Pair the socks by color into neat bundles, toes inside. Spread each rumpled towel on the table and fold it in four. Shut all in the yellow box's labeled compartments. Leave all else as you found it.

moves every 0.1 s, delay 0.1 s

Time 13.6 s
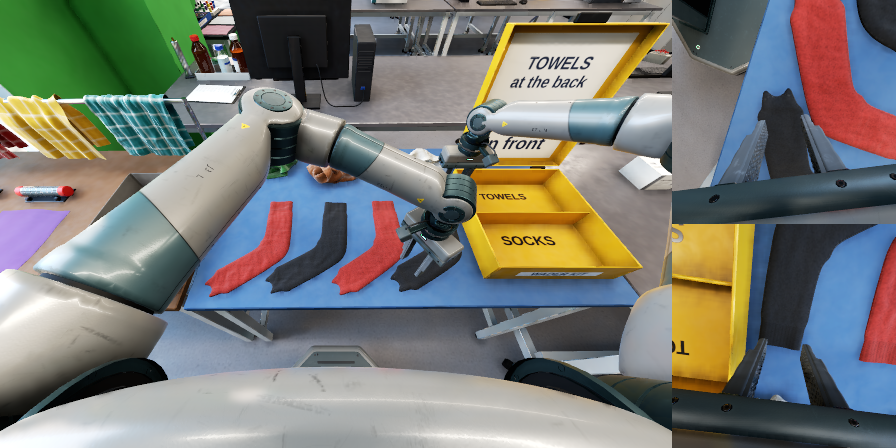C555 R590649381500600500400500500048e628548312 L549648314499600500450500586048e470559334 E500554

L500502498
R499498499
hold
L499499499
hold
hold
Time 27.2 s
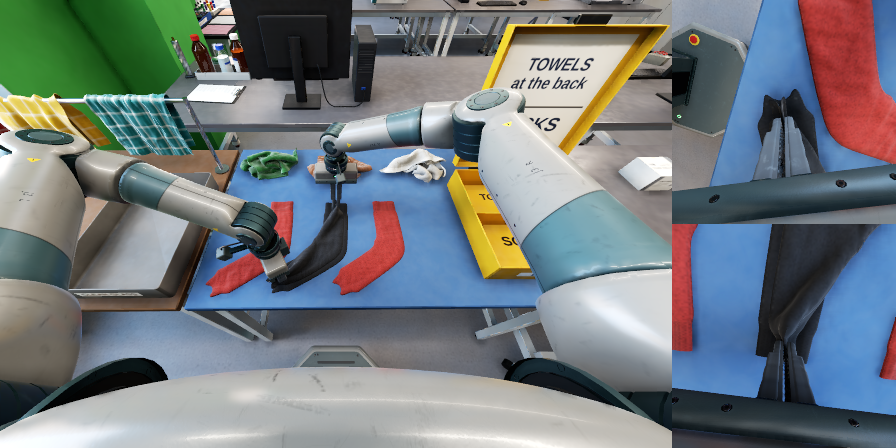C555 R496663380500600500400500499004e563561340 L456663310500600500450500587004e377567319 E500554

hold
hold
R501499499
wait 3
R501499499
R502499499 L502499499
L503499499
hold
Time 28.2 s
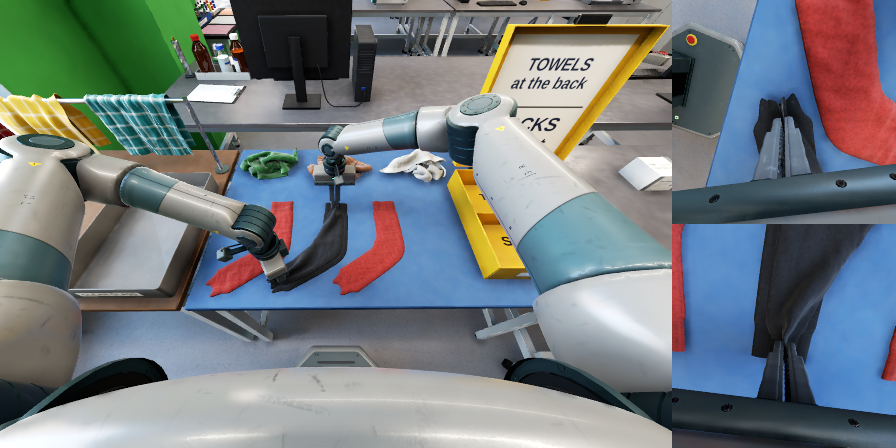C555 R496664381500600500400500499004e562562340 L456664311500600500450500587004e377568319 E500554

hold
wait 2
R500500499 L500500499
R500501499500501500500 L500501500
R500502499 L499502500500499500500
R501502499e496501500 L499502500
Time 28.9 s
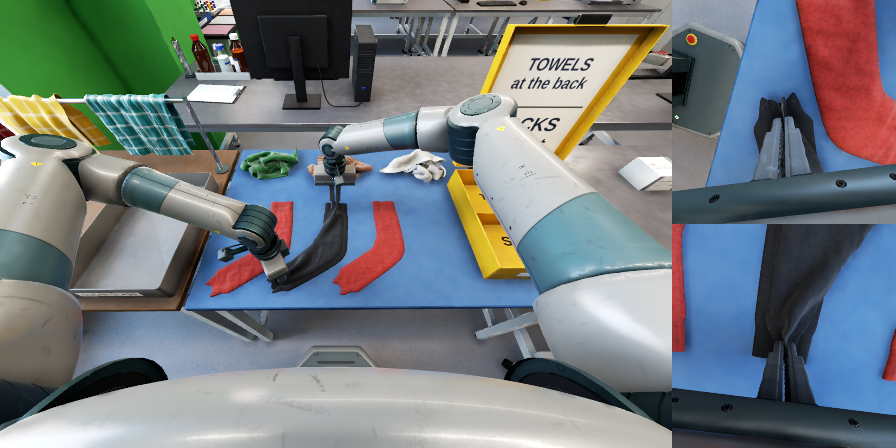C555 R496664381500600500400500500004e562562340 L456664311500600500450500587004e377569319 E500554

L500501500
R501500499
hold
hold
R501499499500500500540 L501500499500500500540
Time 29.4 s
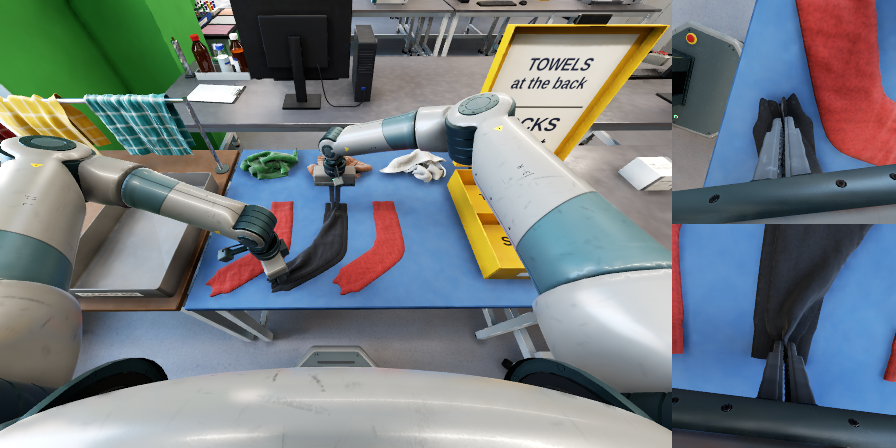C555 R496665381500600500400500500004e561562340 L456665311500600500449500586004e377569319 E500554

R501499499500500500540 L501500499500500500540
R501499499500500500533 L500499499500500500530
L500499499
hold
L501499499
hold
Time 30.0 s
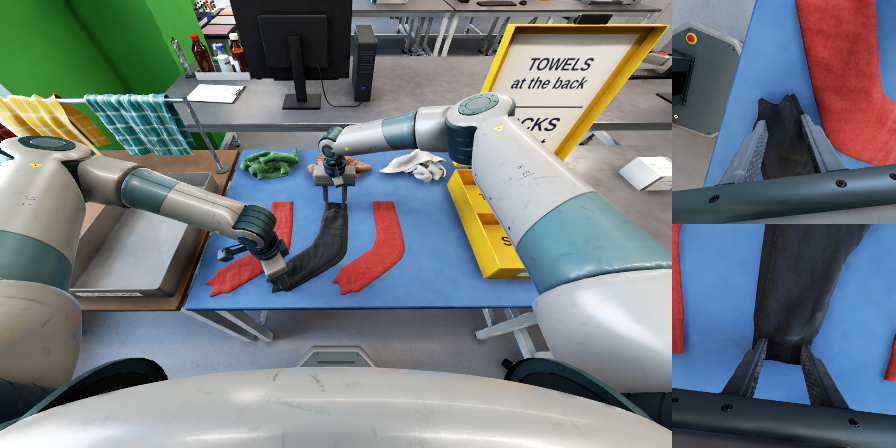C555 R496665381500600500400500500048e561562340 L456665311500600500449500586048e377569319 E500554

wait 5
R501493499 L501494499
R501487499 L501487499e501489502
R501479499 L501479499501501500500
R501476498 L501476499
R500476498 L501476499
R500479499 L501479499
